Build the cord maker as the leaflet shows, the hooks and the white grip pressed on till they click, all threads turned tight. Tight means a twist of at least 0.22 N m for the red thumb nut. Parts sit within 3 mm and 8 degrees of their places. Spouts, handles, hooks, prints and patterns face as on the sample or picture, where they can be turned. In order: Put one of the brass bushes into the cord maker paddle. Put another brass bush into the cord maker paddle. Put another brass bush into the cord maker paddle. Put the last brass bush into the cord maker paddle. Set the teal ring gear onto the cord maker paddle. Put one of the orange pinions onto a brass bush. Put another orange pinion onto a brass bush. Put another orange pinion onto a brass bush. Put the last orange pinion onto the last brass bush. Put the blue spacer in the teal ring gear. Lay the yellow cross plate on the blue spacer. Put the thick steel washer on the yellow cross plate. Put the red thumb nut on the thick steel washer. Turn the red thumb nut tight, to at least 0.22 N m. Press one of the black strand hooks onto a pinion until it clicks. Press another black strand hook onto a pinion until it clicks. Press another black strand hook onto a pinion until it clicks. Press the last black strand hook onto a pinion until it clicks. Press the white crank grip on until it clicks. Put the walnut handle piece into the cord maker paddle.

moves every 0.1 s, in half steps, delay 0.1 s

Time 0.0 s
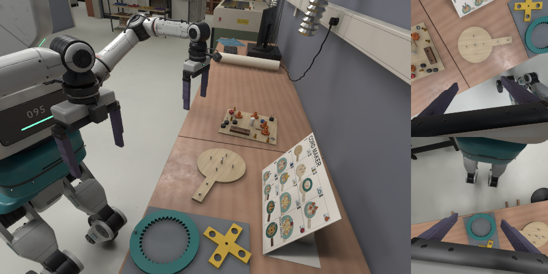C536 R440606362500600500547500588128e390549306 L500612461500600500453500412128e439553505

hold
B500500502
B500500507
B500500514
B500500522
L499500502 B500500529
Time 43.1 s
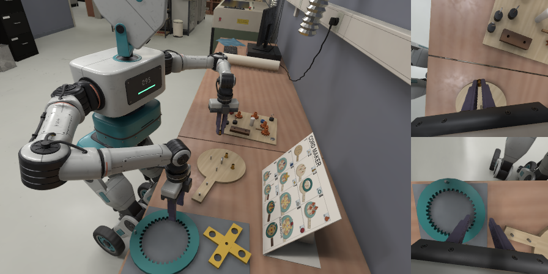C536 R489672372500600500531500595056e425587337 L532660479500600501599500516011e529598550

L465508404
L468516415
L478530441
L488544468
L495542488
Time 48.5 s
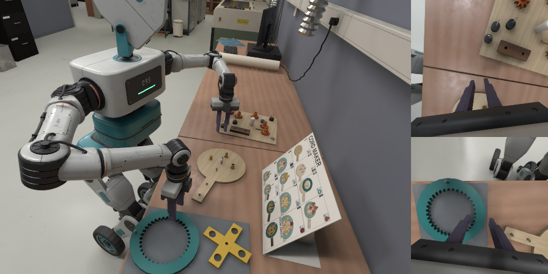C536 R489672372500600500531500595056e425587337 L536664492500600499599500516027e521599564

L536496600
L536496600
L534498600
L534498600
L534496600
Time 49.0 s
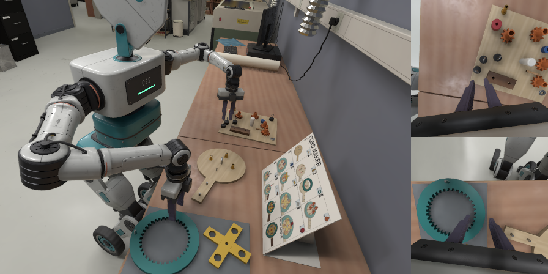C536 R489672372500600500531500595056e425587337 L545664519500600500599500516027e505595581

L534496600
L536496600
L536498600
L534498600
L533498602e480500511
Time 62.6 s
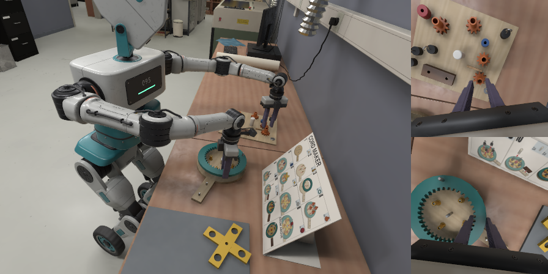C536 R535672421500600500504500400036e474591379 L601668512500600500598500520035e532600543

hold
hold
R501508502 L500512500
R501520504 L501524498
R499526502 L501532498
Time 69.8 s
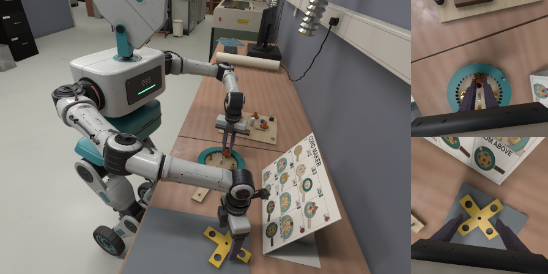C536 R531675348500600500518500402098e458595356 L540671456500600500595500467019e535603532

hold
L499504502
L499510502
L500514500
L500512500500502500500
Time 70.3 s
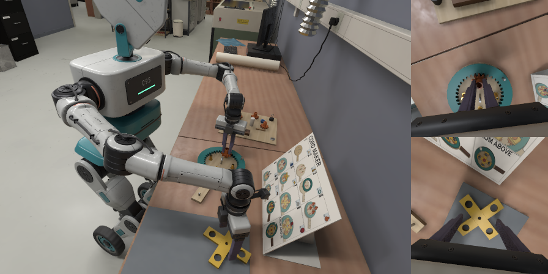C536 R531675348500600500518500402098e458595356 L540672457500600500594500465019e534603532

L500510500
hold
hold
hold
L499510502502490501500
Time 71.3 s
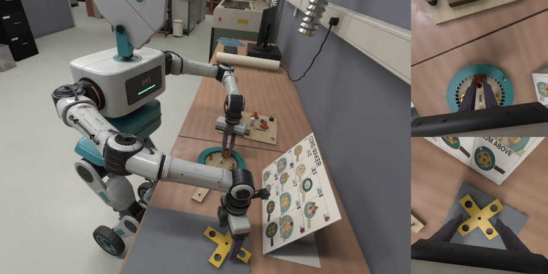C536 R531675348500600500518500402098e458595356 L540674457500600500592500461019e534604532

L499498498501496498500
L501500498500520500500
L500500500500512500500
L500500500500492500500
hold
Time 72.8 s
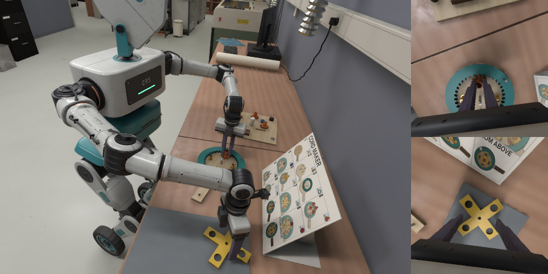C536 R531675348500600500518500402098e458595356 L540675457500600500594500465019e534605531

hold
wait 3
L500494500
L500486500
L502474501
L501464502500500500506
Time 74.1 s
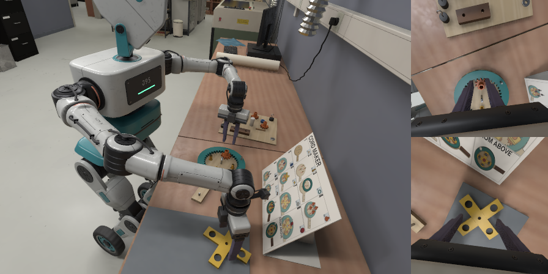C536 R531675348500600500518500402098e458595356 L542662464500600500593499464035e533599538

L530496607e459488593
L530498607
L530498607502502501500
L532498608502504501500
L532496608
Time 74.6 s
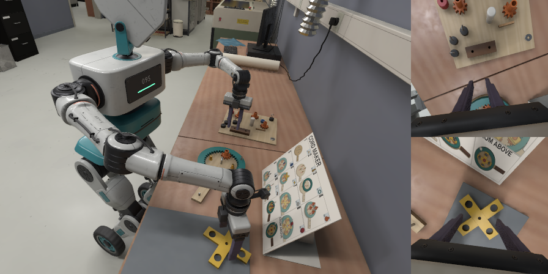C536 R531675348500600500518500402098e458594356 L551661495500600500592499461035e522596563

L530496607502502501500
L530498607502504501500
L532496608
L532496608500502500500
L530496607500502500500
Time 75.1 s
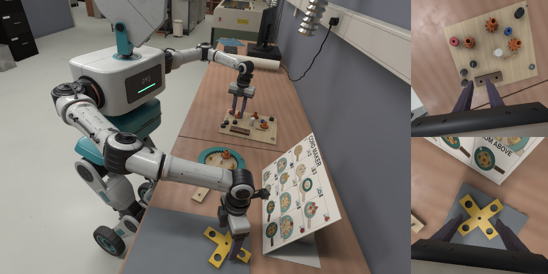C536 R531675348500600500518500402098e458594356 L560659525500600500591500458035e508593578

L530498607502504501500e467502524
L530502601
L526510590501502498500
L519528563501502498500
L509546536
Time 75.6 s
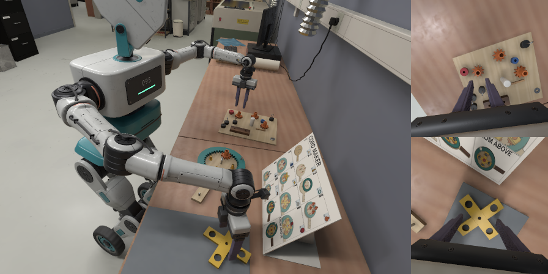C536 R531675348500600500518500402098e458595356 L567661551500600499590499456035e500593584

L505542512
L501528502
L500516500
L500508500
hold
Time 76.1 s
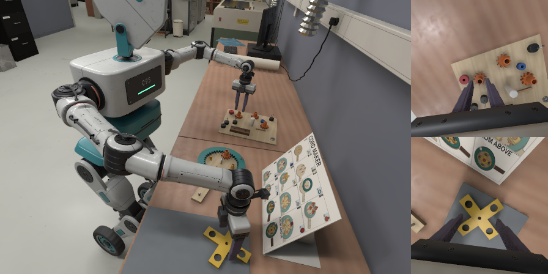C536 R531675348500600500518500402098e458595356 L568669554500600500590500456035e499593584

hold
hold
L501512498
L501524498
L500532500
L502532501
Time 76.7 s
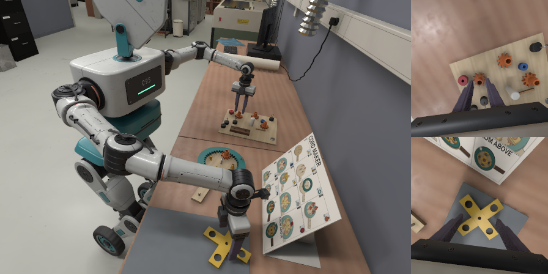C536 R531675348500600500518500402098e458595356 L568673554500600500590500456035e500594584

L500522500
L501512498
hold
hold
L500500500500500500465
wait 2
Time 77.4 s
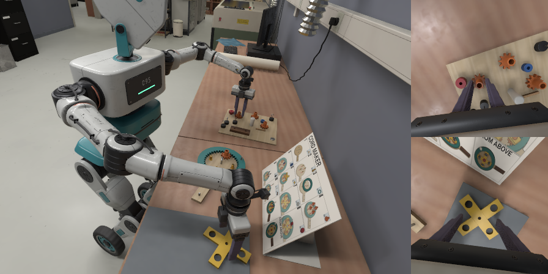C536 R531675348500600500518500402098e458595356 L568677554500600500590500456035e501594583

hold
hold
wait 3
L500492500
L500484500
L500470500
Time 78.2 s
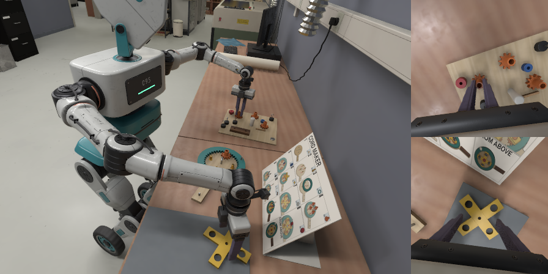C536 R531675348500600500518500402098e458595356 L568676554500600500590500456019e501594583

L499458498
L495446488500502500500
L486442474
L473456443499504502500
L462478418499504502500
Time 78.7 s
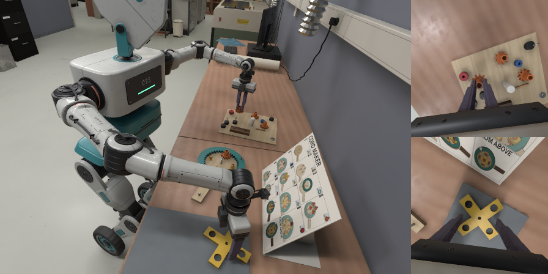C536 R531675348500600500518500402098e458595356 L567664551501600500589499455019e499593584

L457490402500504500500
L454494399500504500500
Re501500498 L452498399499504502500e530502479
L454498399499504502500e538502475
L454496397498504501500e544506466
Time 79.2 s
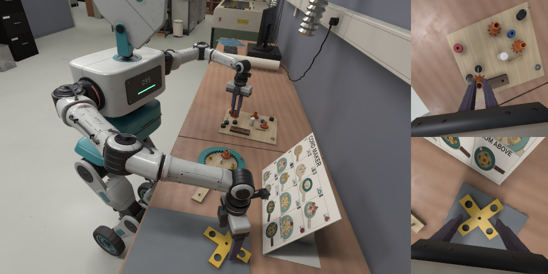C536 R531675348500600500518500402098e458595356 L555661526501600501588500452019e504594581

L454496397498504501500e547506461
L454496399499504502500
L452496399500506500500
L452498399
L454496399498504499500
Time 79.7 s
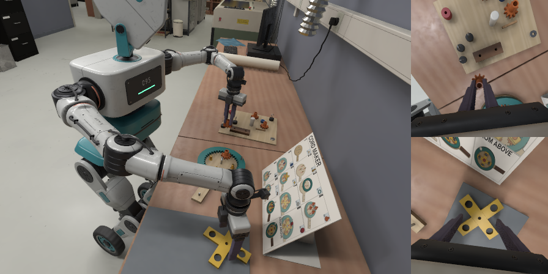C536 R531675348500600500518500402098e458595356 L543660498500600501585500448019e518595568

L454496399498504501500
L454496397499504502500
L454496397499504502500e544502402
L454498399498504499500e535498404
L456502406498504499500e527498406
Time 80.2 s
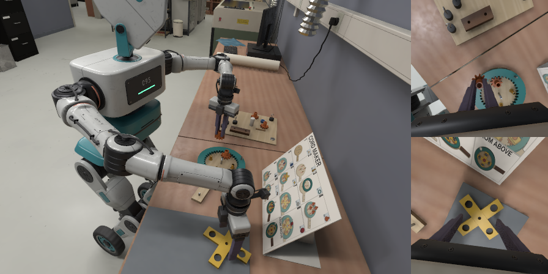C536 R531675348500600500518500402098e458595356 L530659470500600501584501445019e532597545

L462508416498504499500e517506409
L472528439
L484544467
L495542488
L499530498
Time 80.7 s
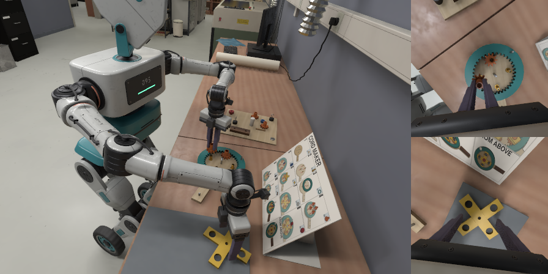C536 R531675348500600500518500402098e458595356 L521664451500600500582500443019e536600525

L500516500
L502508501
L502502501
hold
hold
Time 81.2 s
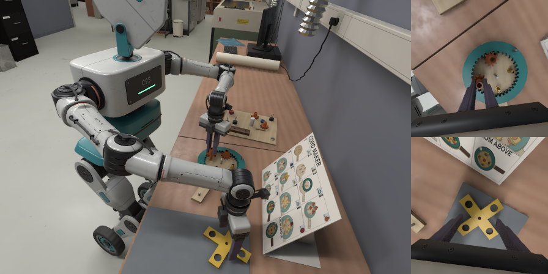C536 R531675348500600500518500402098e458595356 L521669451500600500582500443019e536603525

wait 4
L500502500
L501506498
L500508500500488500500
L500508500500472500500
L500506500500454500500
L500506500500442500500
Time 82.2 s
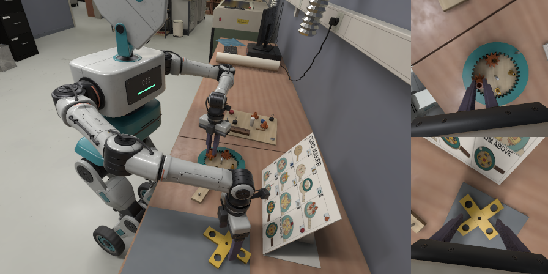C536 R531675348500600500518500402098e458595356 L521670451500600500586500448019e535603525

L500506500500436500500
L500504500500438500500
L500500500500462500500
L500500500500486500500
hold
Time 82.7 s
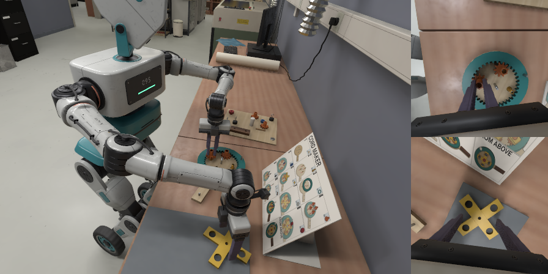C536 R531675348500600500518500402098e458595356 L521671451500600500600500498019e535605525

hold
L500506500
L501512498
L501514498
L500512500
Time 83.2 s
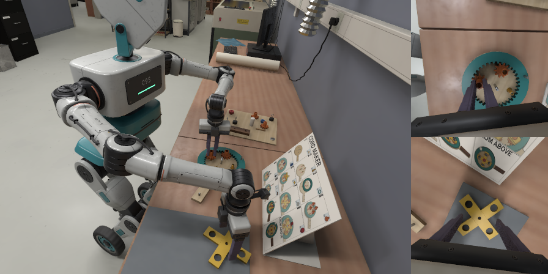C536 R531675348500600500518500402098e458595356 L521672451500600500600500501019e535606525

hold
hold
hold
L500504500
L500506500
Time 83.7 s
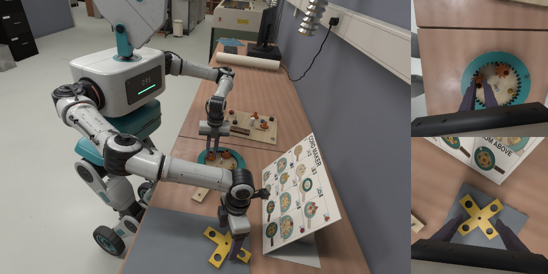C536 R531675348500600500518500402098e458595356 L521674451500600500600500501019e535607525

L500506500
L500504500500500500510
hold
hold
hold
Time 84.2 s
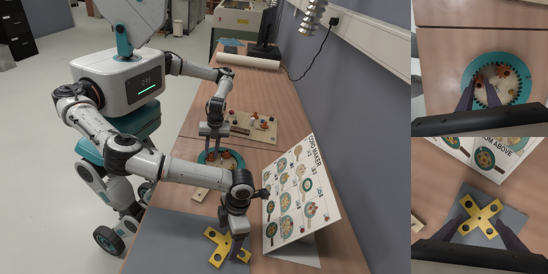C536 R531675348500600500518500402098e458595356 L521675451500600500600500501029e535607525

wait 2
L500494500
L500486500
L500474500
L502464501500500500506
L508452510
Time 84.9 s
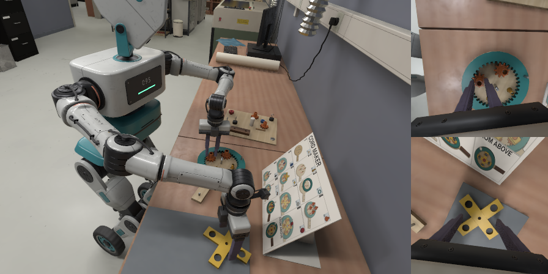C536 R531675348500600500518500402098e458595356 L521671451500600500600500501029e535606525

L517446523
L532460545
L546480568500498500500
L555494583e481482588
L558498585e475484587
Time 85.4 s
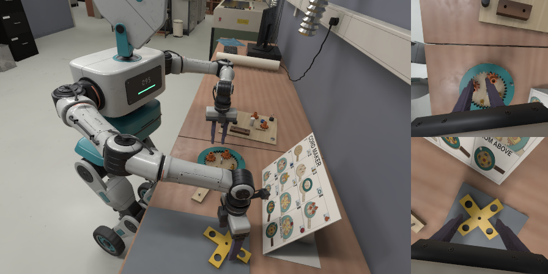C536 R531675348500600500518500402098e458595356 L530661462500600499600500501035e534601535

L558498585
L558498585
L560498586502498501500
L560496586
L560498586
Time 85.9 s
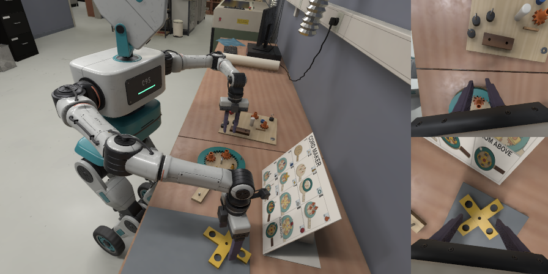C536 R531675348500600500518500402098e458595356 L544661483500600499600500502035e526598557

L560498586
L558498585
L558498585
L558498585
L560496586501498498500
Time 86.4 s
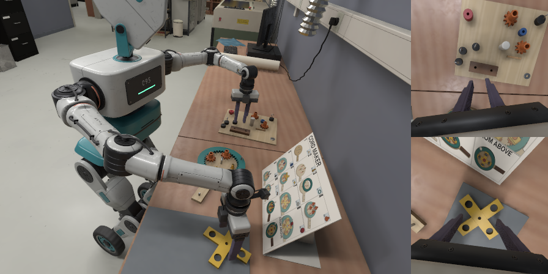C536 R531675348500600500518500402098e458595356 L562660509500600500600500502035e517596569

L560496586
L558498585
L558498585
L560498586
L561498584e508492494
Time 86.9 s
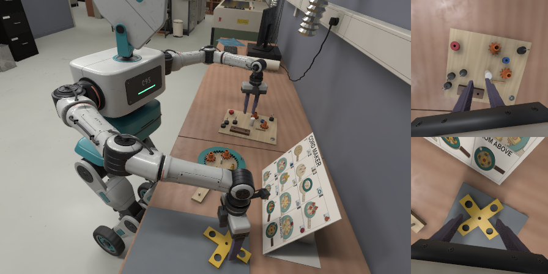C536 R531675348500600500518500402098e458595356 L578659533500600499600500503035e514596573

L559498584502498501500
L556502579
L548514568
L533530548
L518544525
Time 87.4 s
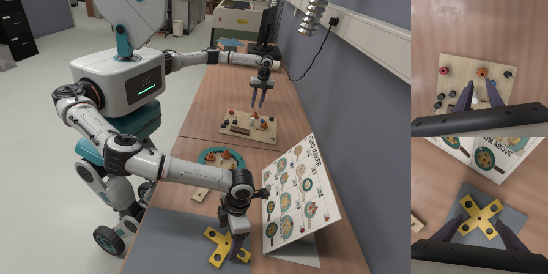C536 R531675348500600500518500402098e458595356 L592661554499600499600501504035e518595568

L508540508
L504528501501500498500
L502514499
L500508500
hold
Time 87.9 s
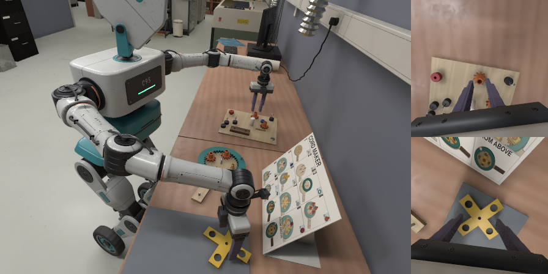C536 R531675348500600500518500402098e458595356 L594669556500600500600500504035e520598566

hold
hold
L501510498
L501522498
L501532498
L500532500
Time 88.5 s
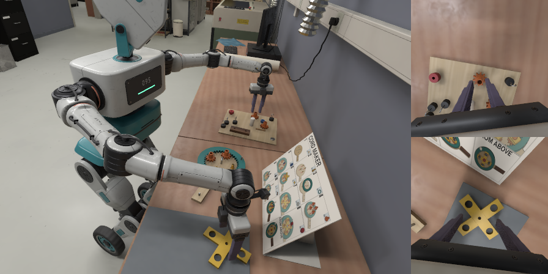C536 R531675348500600500518500402098e458595356 L594671555500600500600500504035e520599566

L500524500
L501512498
L501504498
hold
L500500500500500500465
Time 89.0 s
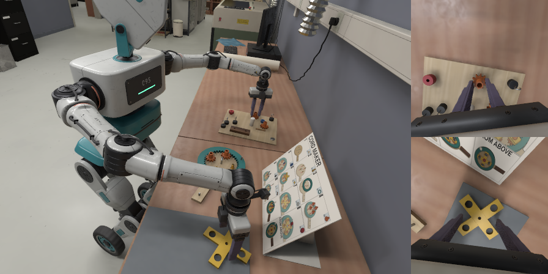C536 R531675348500600500518500402098e458595356 L594677555500600500600500504035e520600565

hold
hold
hold
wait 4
L500490500
L500476500
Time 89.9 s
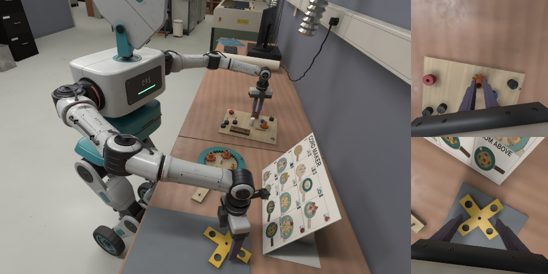C536 R531675348500600500518500402098e458595356 L594677555500600500600500504019e520600565

L497454495
L492438483500498500500
L483436461500496500500
L473446435500496500500
L464468414500496500500
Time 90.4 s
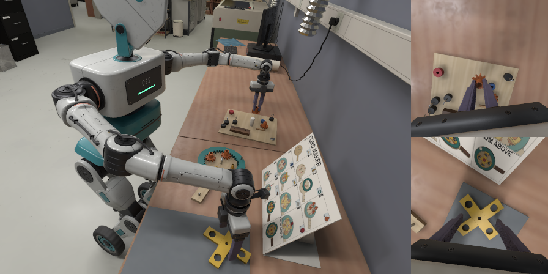C536 R531675348500600500518500402098e458595356 L593666553500600500600500505019e518597567

L460486407499496502500
L459498403499496502500
L460500401
L460500401499498502500e515498481
L460498401498496501500
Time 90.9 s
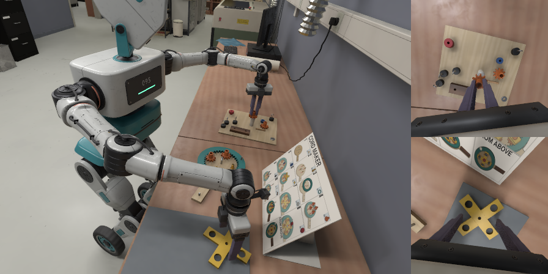C536 R531675348500600500518500402098e458595356 L582660526501600501600499509019e519596567

L460498401
L460498401499498502500
L460498401500496500500
L460498401
L459498403498496499500
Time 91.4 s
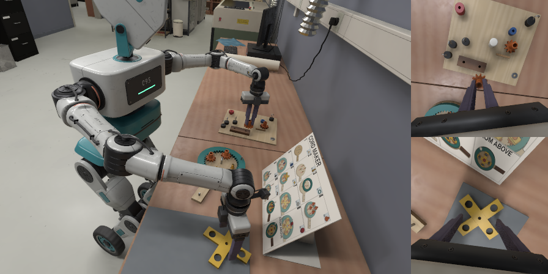C536 R531675348500600500518500402098e458595356 L571659499500600501599500512019e525597558

L459498403
L459498403499498502500e526500439
L462498401499498502500e526496430
L462498401500496500500
L460498401500496500500
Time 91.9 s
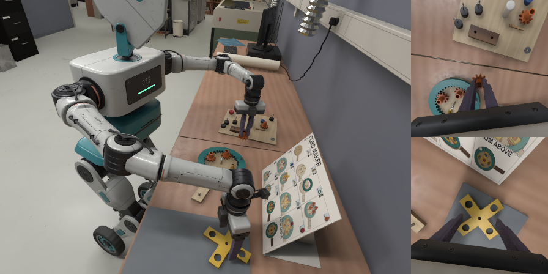C536 R531675348500600500518500402098e458595356 L560659472500600500599500515019e533597542

L459496403498496499500
L461498403
L464504408498498499500
L467514419500498500500
L477530444500498500500
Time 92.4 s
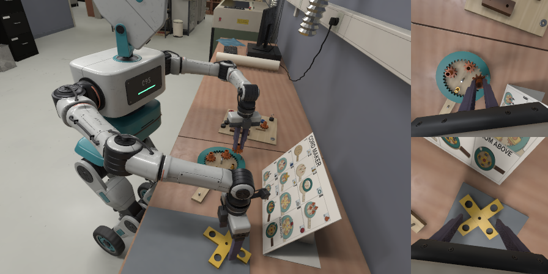C536 R531675348500600500518500402098e458595356 L549658446500600500598500518019e536598519

L487544470
L495540488
L499528498
L500516500
L502508501
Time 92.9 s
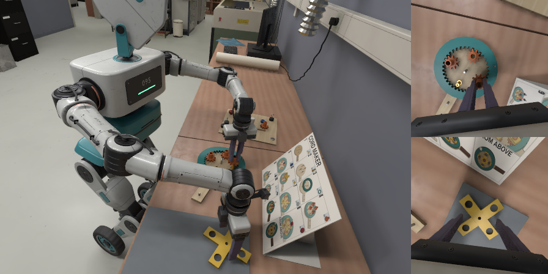C536 R531675348500600500518500402098e458595356 L546667437500600500598500519019e536602512

hold
hold
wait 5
L499504502
L499506502500502500500
L498508499500512500500
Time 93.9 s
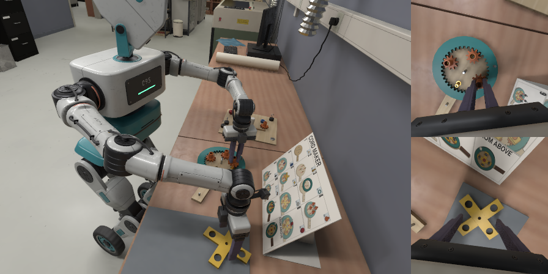C536 R531675348500600500518500402098e458595356 L546669438500600500598500519019e536603512

L498508499500528500500
L500506500500546500500
L500506500500562500500
L498508499500568500500
L498508501500564500500
